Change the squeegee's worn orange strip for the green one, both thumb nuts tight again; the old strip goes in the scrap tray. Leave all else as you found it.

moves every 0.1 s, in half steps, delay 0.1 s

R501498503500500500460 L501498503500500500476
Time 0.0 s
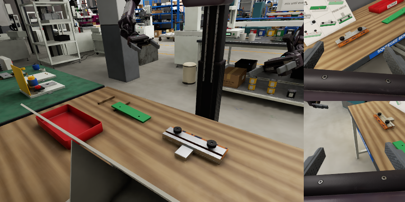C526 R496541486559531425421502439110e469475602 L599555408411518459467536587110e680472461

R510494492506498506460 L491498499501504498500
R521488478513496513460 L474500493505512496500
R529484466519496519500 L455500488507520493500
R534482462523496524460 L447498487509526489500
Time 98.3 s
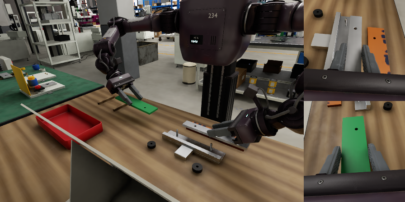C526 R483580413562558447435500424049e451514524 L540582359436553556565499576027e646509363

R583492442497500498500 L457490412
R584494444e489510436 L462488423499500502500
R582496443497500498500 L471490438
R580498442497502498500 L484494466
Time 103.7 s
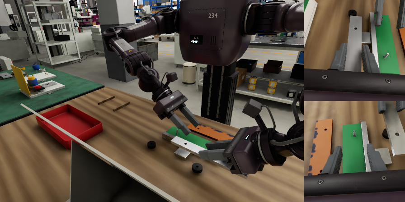C526 R528582365560561448434500425044e456525470 L529580338436552556565500576027e626508355

R457492501523498527500
R457496501523500527500
R457500501523500527500
R454504501523500527500
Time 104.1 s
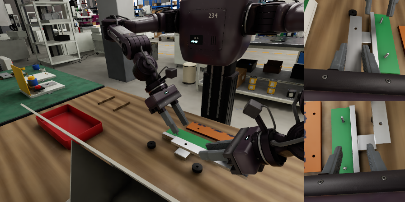C526 R518581364546580460435500424044e458513463 L529580337436552556565500576027e626508355

R454504501521500526500
R456506502521500526500
R457508503523500527500 L500496507
R458512502523502527500 L505494529
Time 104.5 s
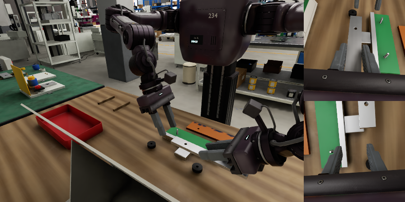C526 R508583364529593475435500424044e465503453 L529580338436552556565500576027e626508355

R460516503521502526500 L509492556
R461518506521500526500 L513492580
R462520507521500526500 L515494595
R469518504517500521500 L515500598
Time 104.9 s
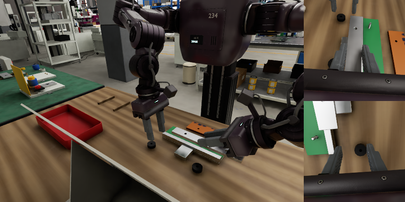C526 R499587364510599492434500425044e477498443 L531579351435553555565500576027e634508357

R479512503512500515500 L515508595
R489506502506500509500 L511512579
L506510556
L504506531
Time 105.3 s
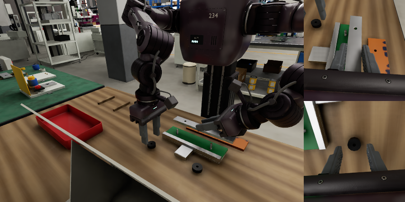C526 R495589364500600500434500425044e487499436 L534581368435552555565500576027e644510362

hold
L501498503
hold
hold
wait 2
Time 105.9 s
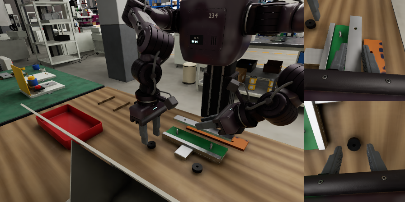C526 R495589364500600500434500425044e487499436 L535582371436552556565500576027e645511362

R500498504 L498498503
hold
hold
hold
L487498491
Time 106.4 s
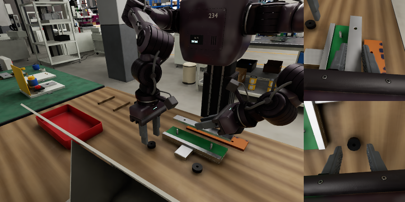C526 R495589364500600500434500425044e487499436 L534582371436552556565500576027e645511362

L470500480
L466504478
L471508482
L485512490
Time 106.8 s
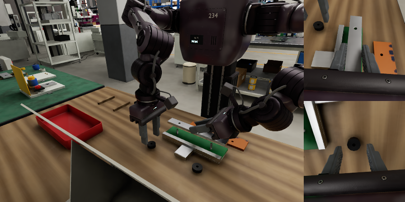C526 R495589364500600500434500425044e487499436 L528583367436552556566500576027e639511359

L496514500
L501512503
L502510504
hold
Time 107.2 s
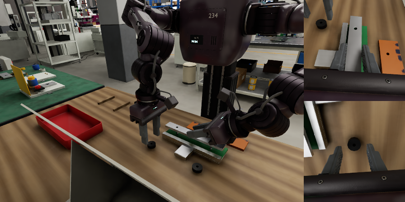C526 R495589364500600500434500425044e487499436 L527586366435552556565500576027e636512358

hold
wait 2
L502498504
L503490502
L501492503500500500500
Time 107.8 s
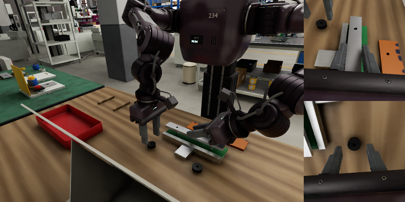C526 R495589364500600500434500425044e487499436 L527586366435552556565500576027e637512358

L501502503
L501508503
L501508503
hold
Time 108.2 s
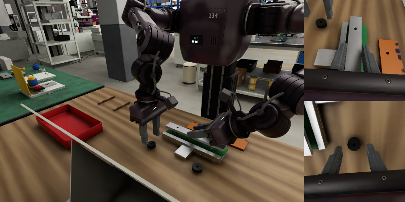C526 R495589364500600500434500425044e487499436 L527586366435552556565500576027e637512358

L501500503
hold
hold
L501508503
L501516503500500500514
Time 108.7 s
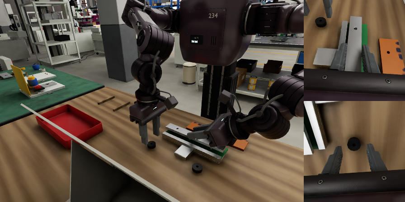C526 R495589364500600500434500425044e487499436 L527587366435552556565500576027e636513358

L501512503
hold
hold
hold
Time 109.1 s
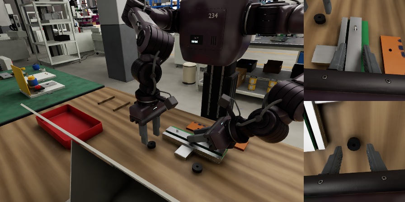C526 R495589364500600500434500425044e487499436 L527590366435552556565500576037e636513358

hold
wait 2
L503478499500500500540
L510460492500500500540
L531466475498500499540
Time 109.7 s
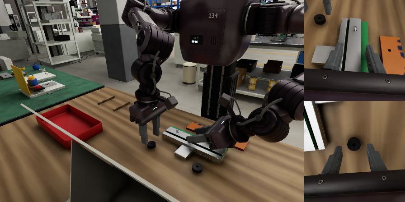C526 R495589364500600500434500425044e487499436 L528588366435552556565500576041e636513358

L553484458498500499540e522484507
L564498446500500500540e515484507
L564502446500502500535e509494504
L553504455e502498501
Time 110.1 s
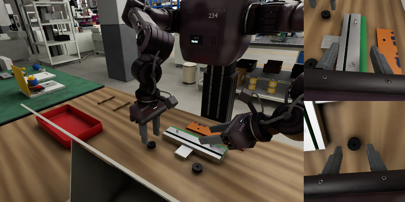C526 R495589364500600500434500425044e487499436 L538584357435552555565500576065e642509361

L539504468499500497500
L521500485
hold
hold
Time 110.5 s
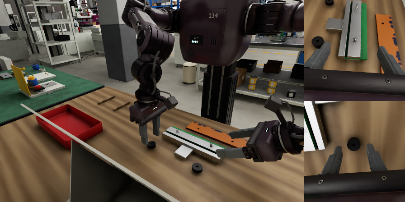C526 R495589364500600500434500425044e487499436 L547585349436553556565500576086e644509361

L499498502
R500502504500500500497 L498502503500500500496
R500514504 L491518511499500502500
R501526503 L486534515
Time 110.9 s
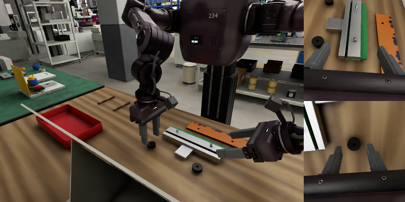C526 R495590364500600500434500425044e487499436 L547585349436553556565499576086e643509361

R502530504 L488540511
R501528506500498500500 L494536506
R500516504 L500520504
hold
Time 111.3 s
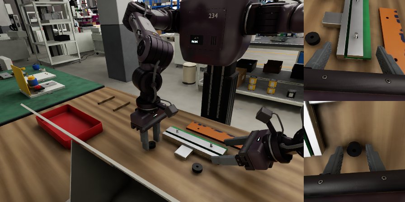C526 R495596364500600500435500424041e487503435 L544593350436553556566500575082e640512360

L501498503
hold
hold
hold
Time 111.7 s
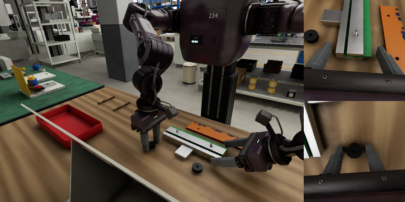C526 R495596364500600500435500424041e487503435 L544594351436553556565500576082e640512360

R502500504500500500471 L501500503500500500466
L501500503
R500500504
hold
hold
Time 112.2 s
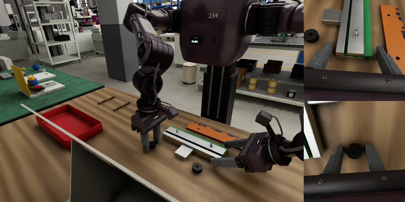C526 R495597364500600500435500424041e487503435 L544594350436553556565500576072e640512360

hold
hold
R501494506
R501474506
